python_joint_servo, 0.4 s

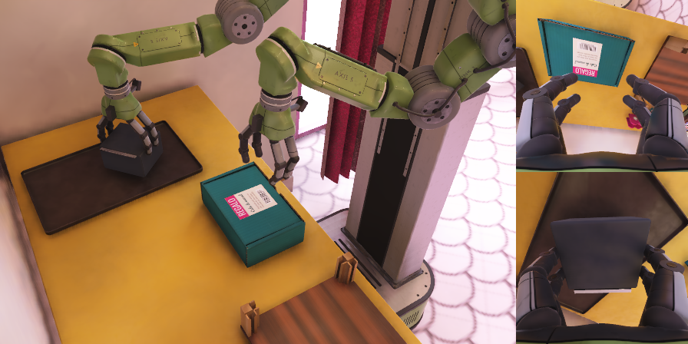R joints 13 26 15 49 146 108 2, 586 -310 94, 0 0 -100, -66 76 0, 114, tips 18 -66 148, 18 64 148, -18 64 147, -18 -65 147. L joints -27 -29 53 92 50 -142 0, 396 59 215, 14 2 -99, -17 99 0, 70, tips 18 43 147, 18 -43 146, -18 -43 147, -18 43 147. Torso joints 800. Base. Camera 790 704 922, -36 -62 -69, -86 50 0
right.servo_j([0.218, 0.448, 0.254, 0.852, 2.542, 1.880, 0.038])
right.gripper.move(0.114)
right.move_thumb(0.018, -0.066, 0.148)
right.move_index(0.018, 0.064, 0.148)
right.move_middle(-0.018, 0.064, 0.147)
right.move_ring(-0.018, -0.065, 0.147)
left.servo_j([-0.474, -0.500, 0.926, 1.611, 0.881, -2.480, 0.005])
left.gripper.move(0.070)
left.move_thumb(0.018, 0.043, 0.147)
left.move_index(0.018, -0.043, 0.146)
left.move_middle(-0.018, -0.043, 0.147)
left.move_ring(-0.018, 0.043, 0.147)
torso.move(0.800)
base.move(0.000, 0.000, 0.000)

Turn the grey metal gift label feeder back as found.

right.servo_j([0.209, 0.479, 0.229, 0.852, 2.531, 1.886, 0.345])
right.gripper.move(0.099)
right.move_thumb(0.018, -0.034, 0.150)
right.move_index(0.018, 0.016, 0.148)
right.move_middle(-0.018, 0.015, 0.146)
right.move_ring(-0.018, -0.016, 0.147)
left.servo_j([-0.474, -0.505, 0.924, 1.618, 0.879, -2.477, 0.003])
left.move_index(0.018, -0.044, 0.146)
